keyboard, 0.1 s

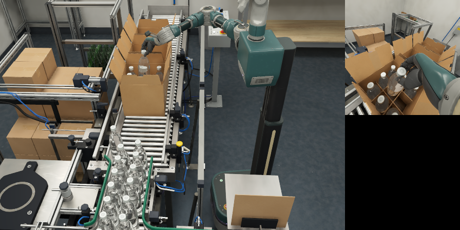R -195 1041 1790, -45 89 -6, -35 -11 93, 17, tips 16 33 123, 23 66 126, 4 64 124, -13 61 121, -28 63 109. Base. Camera 1436, -2 65 76, 100 3 0

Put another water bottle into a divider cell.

> f2 x15
